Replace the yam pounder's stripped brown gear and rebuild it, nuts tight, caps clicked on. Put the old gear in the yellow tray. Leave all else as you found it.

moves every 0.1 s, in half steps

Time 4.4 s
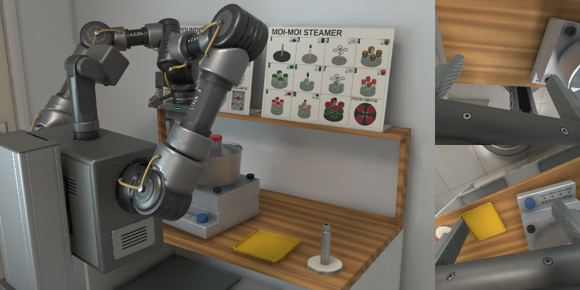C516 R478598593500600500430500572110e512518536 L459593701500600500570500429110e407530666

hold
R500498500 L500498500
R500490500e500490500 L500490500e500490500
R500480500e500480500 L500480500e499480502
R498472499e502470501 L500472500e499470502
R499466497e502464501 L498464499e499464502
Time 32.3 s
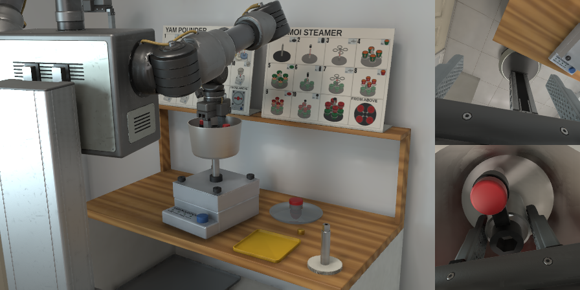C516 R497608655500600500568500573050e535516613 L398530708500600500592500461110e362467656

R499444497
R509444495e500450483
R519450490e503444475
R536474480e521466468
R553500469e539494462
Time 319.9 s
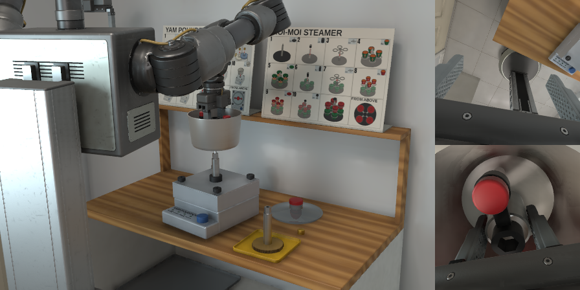C516 R497603655500600500567500574050e535512612 L398530708500600500592500461110e362467656

R498496499
hold
hold
R499506497
R500516496
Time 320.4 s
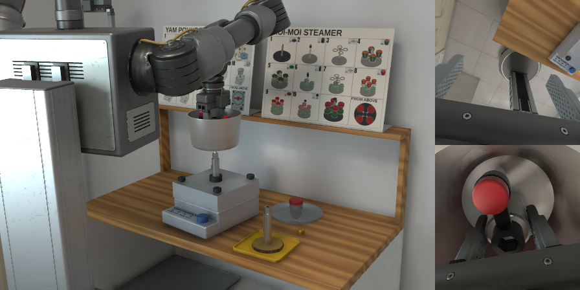C516 R496604655500600500567500574050e535513613 L398530708500600500592500461110e362467656

R499532497
R500544500
R498552499e496530511
R498552499
R499552497
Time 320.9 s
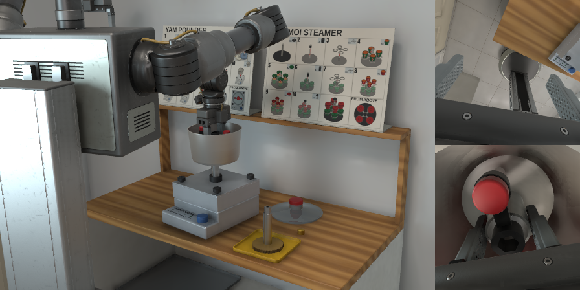C516 R496616655500600500567500574050e535521615 L398530708500600500592500461110e362467656

R501548498
R501538498
R499526497
R498518499
R498512499
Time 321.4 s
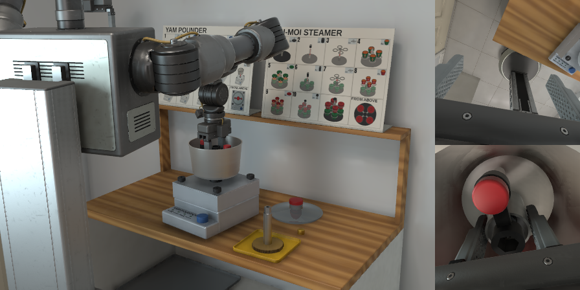C516 R497627654500600500567500574050e534528617 L398530708500600500592500461110e362467656

R498508499
R500506500
hold
R500500500
hold
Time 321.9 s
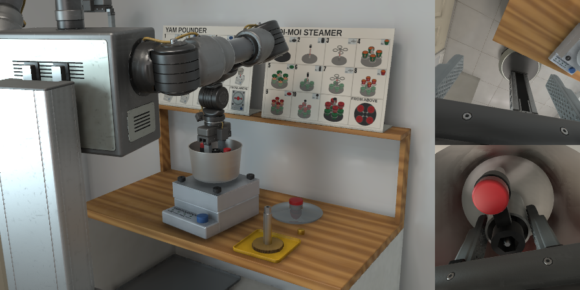C516 R496629655500600500567500574050e534530617 L398530708500600500592500461110e362467656

hold
R501502498
R501508498
R500512500
R500512500
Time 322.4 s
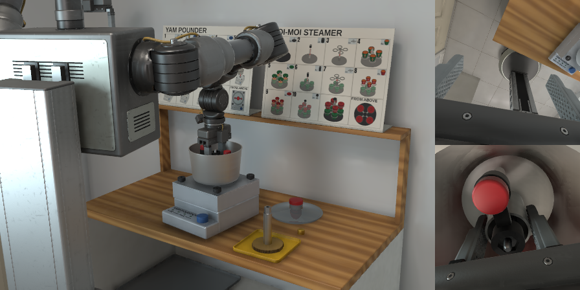C516 R496631655500600500567500574050e534532617 L398530708500600500592500461110e362467656

hold
hold
hold
R501500498500500500522
hold
hold
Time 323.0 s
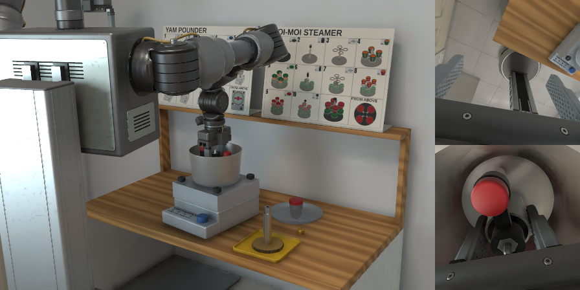C516 R496632655500600500567500575051e534532617 L398530708500600500592500461110e362467656

hold
hold
hold
hold
hold
R498486499
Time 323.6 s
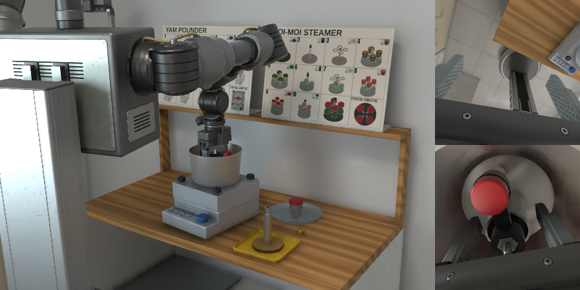C516 R496632654500600500567500574072e534532617 L398530708500600500592500461110e362467656

R500470500
R500452500
R498440499
R498432499
R501434498500500500479
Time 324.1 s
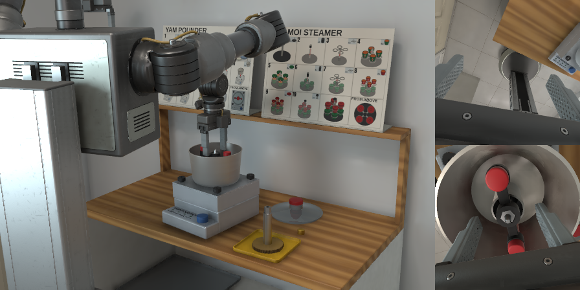C516 R496617654500600500567500574072e535523615 L398530708500600500592500461110e362467656

R506432496500504500500e501448487
R517436490498512499500
R542460476498530499500
R569492461500548500500
R594514449500564500500
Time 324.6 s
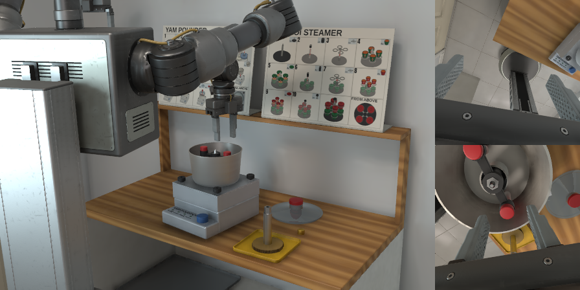C516 R507607648500600500585500553051e543515607 L397530708500600500592500461110e362467656

R608530440500574500500
R609546438500576500500
R601564441500572500500
R586580450500562500500e547548437
R579594454500556500500e533556449
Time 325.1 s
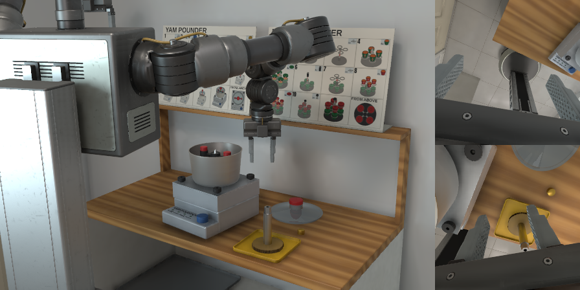C516 R535624633500600500600500490051e560526587 L398530708500600500592500461110e362467656

R572600460501552498500
R570604459501550498500
R569606461500548500500
R568604460500548500500
R562596462501544498500
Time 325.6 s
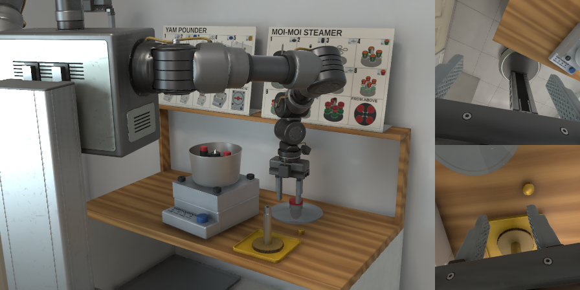C516 R553652622500600499584500446051e566544576 L398530708500600500592500461110e362467656

R550580471501536498500
R536558480501528498500
R522534489502516501500
R510514496502506501500
R503504499
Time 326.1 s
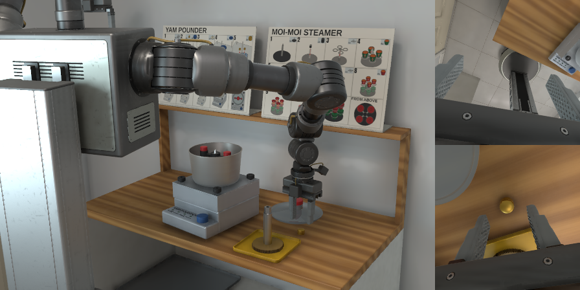C516 R561664618500600500573500432051e566553572 L398530708500600500592500461110e362467656

R499500502501500498500
hold
hold
R500508500
R500518500
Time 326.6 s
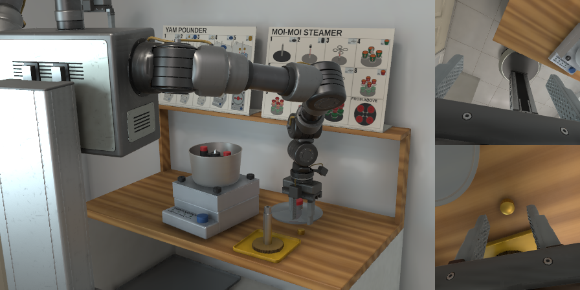C516 R561665618500600500573500432051e566554573 L398530708500600500592500461110e362467656

R500534500
R500542500
R500536500
R499522502500500500460e492510514
R500512500500500500460
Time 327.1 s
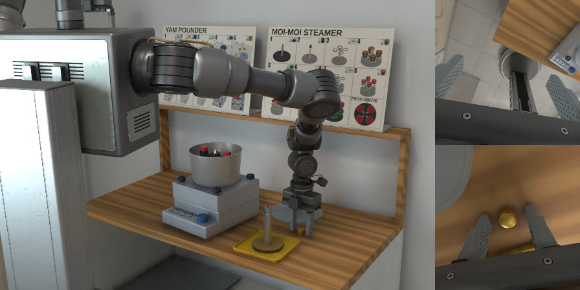C516 R561673618500600500573500432039e563559576 L398530708500600500592500461110e362467656

R500502500500500500460
R498500499500500500468
hold
hold
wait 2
R500488500
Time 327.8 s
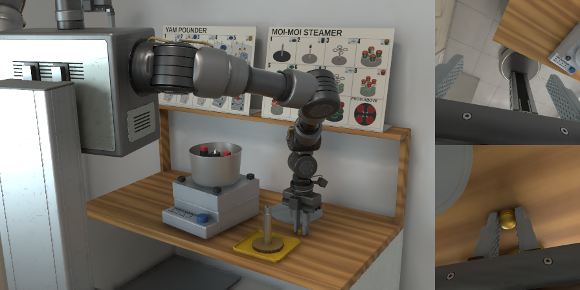C516 R561674618500600500573500432021e563559576 L398530708500600500592500461110e362467656

R500474500
R498460499
R495448502500496500500
R481426510500486500500
R464404520500474500500
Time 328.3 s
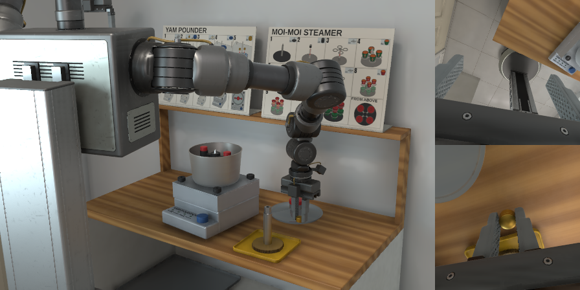C516 R560664619500600500575500434021e566551573 L398530708500600500592500461110e362467656

R445398530500462500500
R431400539497452501500
R424400545497446501500e483436547
R424400545498446499500e477432553
R423402542500446500500e474436550
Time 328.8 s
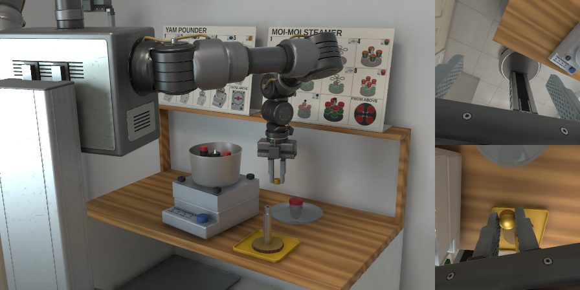C516 R541634630501600500597500474021e564534581 L398530708500600500592500461110e362467656

R420402544499444502500e469434552
R417408547499440502500
R411418551500436500500
R401440555498430499500
R393456563498426499500
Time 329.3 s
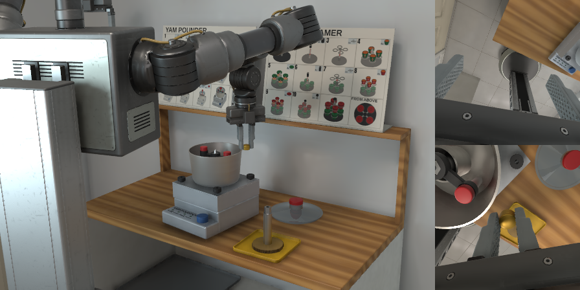C516 R518611642500600500595500532021e552519598 L398530708500600500592500461110e362466656

R399476559500430500500
R411490551499438502500
R439496534499456502500e449488542
R465498518502474501500
R484498507502488501500
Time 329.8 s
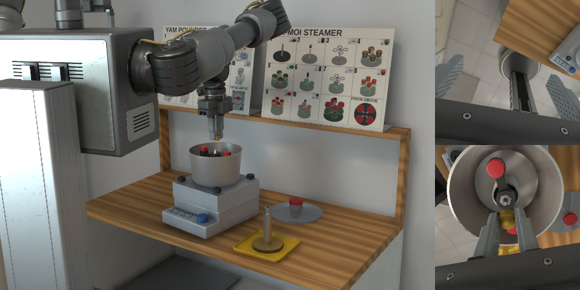C516 R498608654500600499569500572021e536515613 L398530708500600500592500461110e362467656

hold
hold
R500500500500500500500
R499502502
R500508500
